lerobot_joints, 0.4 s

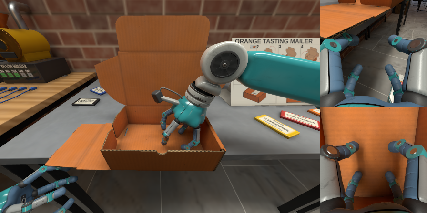R joints 48 30 -58 106 61 -80 120, 380 -39 805, 1 34 -94, 70 -67 -24, 65, tips 0 -39 123, 38 0 123, 0 39 123, -39 0 123. L joints -20 29 -8 93 122 -62 23, 282 236 733, 43 -90 -10, -61 -37 70, 64, tips 0 39 123, 39 0 123, 0 -38 123, -39 0 123. Torso joints 432. Base. Head 0 33. Camera 165 0 1045, 84 0 -54, 0 -100 0
{"right_j1.pos": 47.9, "right_j2.pos": 29.8, "right_j3.pos": -58.0, "right_j4.pos": 106.5, "right_j5.pos": 60.7, "right_j6.pos": -80.1, "right_j7.pos": 119.6, "right_grip.pos": 51, "right_thumb_x.pos": 0.0, "right_thumb_y.pos": -38.7, "right_thumb_z.pos": 123.4, "right_index_x.pos": 38.5, "right_index_y.pos": 0.0, "right_index_z.pos": 123.2, "right_middle_x.pos": 0.0, "right_middle_y.pos": 39.2, "right_middle_z.pos": 122.7, "right_ring_x.pos": -38.8, "right_ring_y.pos": 0.0, "right_ring_z.pos": 122.8, "left_j1.pos": -20.3, "left_j2.pos": 28.5, "left_j3.pos": -7.8, "left_j4.pos": 92.9, "left_j5.pos": 122.1, "left_j6.pos": -61.7, "left_j7.pos": 22.6, "left_grip.pos": 51, "left_thumb_x.pos": 0.0, "left_thumb_y.pos": 38.7, "left_thumb_z.pos": 123.4, "left_index_x.pos": 38.6, "left_index_y.pos": 0.0, "left_index_z.pos": 123.2, "left_middle_x.pos": 0.0, "left_middle_y.pos": -38.5, "left_middle_z.pos": 123.1, "left_ring_x.pos": -38.9, "left_ring_y.pos": 0.0, "left_ring_z.pos": 123.2, "t1.pos": 432.3, "forward.pos": 0.0, "left.pos": 0.0, "turn_left.pos": 0.0, "pan.pos": 0.1, "tilt.pos": 32.9}

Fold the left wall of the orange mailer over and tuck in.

{"right_j1.pos": 46.9, "right_j2.pos": 29.9, "right_j3.pos": -58.4, "right_j4.pos": 106.2, "right_j5.pos": 60.0, "right_j6.pos": -79.1, "right_j7.pos": 119.2, "right_grip.pos": 56, "right_thumb_x.pos": 0.0, "right_thumb_y.pos": -38.9, "right_thumb_z.pos": 123.5, "right_index_x.pos": 38.0, "right_index_y.pos": 0.0, "right_index_z.pos": 123.1, "right_middle_x.pos": 0.0, "right_middle_y.pos": 45.4, "right_middle_z.pos": 123.4, "right_ring_x.pos": -54.2, "right_ring_y.pos": 0.0, "right_ring_z.pos": 124.3, "left_j1.pos": -23.3, "left_j2.pos": 31.4, "left_j3.pos": -6.5, "left_j4.pos": 104.9, "left_j5.pos": 121.8, "left_j6.pos": -57.7, "left_j7.pos": 30.7, "left_grip.pos": 51, "left_thumb_x.pos": 0.0, "left_thumb_y.pos": 38.9, "left_thumb_z.pos": 123.5, "left_index_x.pos": 38.9, "left_index_y.pos": 0.0, "left_index_z.pos": 123.2, "left_middle_x.pos": 0.0, "left_middle_y.pos": -38.8, "left_middle_z.pos": 123.2, "left_ring_x.pos": -38.3, "left_ring_y.pos": 0.0, "left_ring_z.pos": 123.4, "t1.pos": 431.9, "forward.pos": 0.2, "left.pos": 0.0, "turn_left.pos": 0.0, "pan.pos": -0.1, "tilt.pos": 32.9}
